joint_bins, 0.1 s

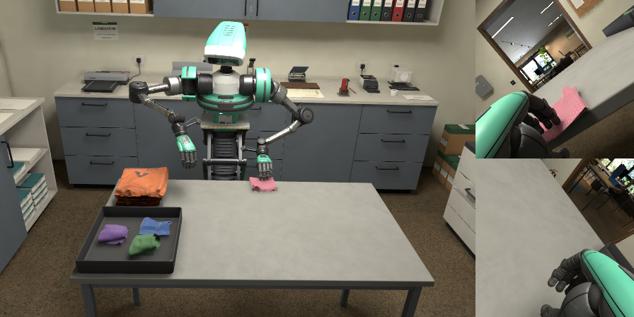R joints 97 57 -100 105 74 -47 25, 543 -170 148, 1 0 -100, 88 48 0, 26, tips 15 27 124, 21 67 125, 4 68 125, -13 68 122, -27 70 110. L joints 0 57 -49 125 -46 -56 95, 414 186 2, 56 0 -83, -83 -2 -56, 35, tips 15 -24 124, 21 -73 125, 4 -76 125, -13 -72 122, -28 -74 109. Torso joints 287. Base. Camera 2249 -38 1012, -90 5 -44, 4 100 3

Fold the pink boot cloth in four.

128 128 128 128 128 128 128 69 128 128 128 128 128 128 128 128 128 128 128 128 128 128 128 126 125 127 124 113 128 136 81 128 127 128 128 130 128 128 130 128 128 130 128 128 129 128 128 128 128 128
